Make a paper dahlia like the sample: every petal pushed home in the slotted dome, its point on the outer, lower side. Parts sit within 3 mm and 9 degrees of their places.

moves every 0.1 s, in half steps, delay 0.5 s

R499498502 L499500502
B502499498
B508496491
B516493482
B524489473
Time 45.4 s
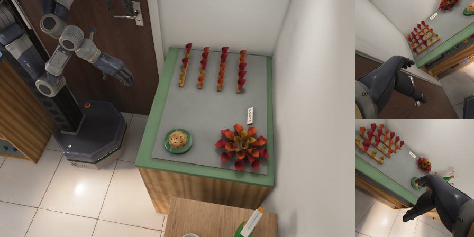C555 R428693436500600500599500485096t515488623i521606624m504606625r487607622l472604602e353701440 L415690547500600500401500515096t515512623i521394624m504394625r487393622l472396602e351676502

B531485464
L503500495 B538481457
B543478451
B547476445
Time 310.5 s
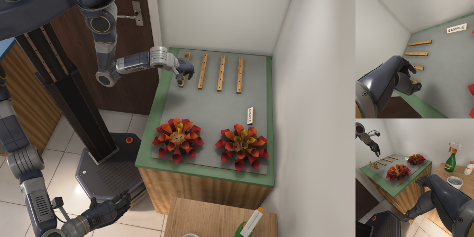C555 R429719323496572569598490516096t515488623i521606624m504606625r487607622l472604602e364691343 L498718461498600507423503436018t514476624i515430625m506457574r490460566l479461560e413708457

L515530595498464499500
L513534590498462499500
L510538586499462498500e538498525
L509542580500462500500e534496526
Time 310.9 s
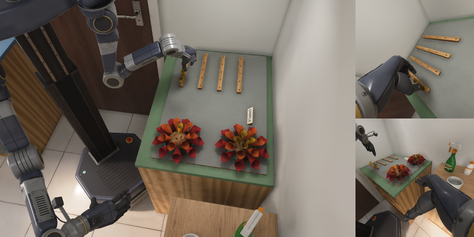C555 R429719323496572569598490516096t515488623i521606624m504606625r487607622l472604602e364691343 L502720481498600503441501419018t514476624i515430625m506457574r490460566l479461560e418708456

L505542573500464500500
L502540564502466499500
L496538557502470499500
L494534547499476498500
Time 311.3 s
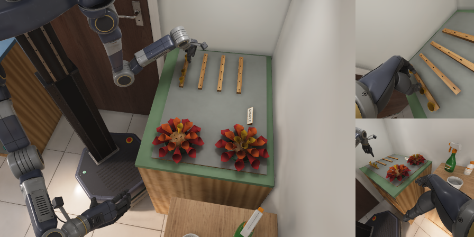C555 R429719323496572569598490516096t515488623i521606624m504606625r487607622l472604602e364691343 L505727502498600500466499406018t514476624i515430625m506457574r490460566l479461560e428708459

L489530536499482498500
L485524521502490499500
L478518510502496499500
L469516502
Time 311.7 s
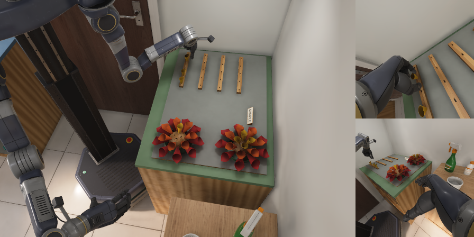C555 R430719323496572569598490516096t515488623i521606624m504606625r487607622l472604602e364690343 L507737519498600499493499400018t514476624i515430625m506457574r490460566l479461560e435707464

L471514499
L477512498
L485506498
L489504499
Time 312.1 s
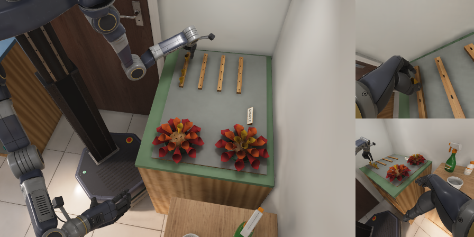C555 R430719323496572569598490516096t515488623i521606624m504606625r487607622l472604602e364690343 L505744527499600499508499400018t514476624i515430625m506457574r490460566l479461560e437707465

hold
L496500501
hold
hold
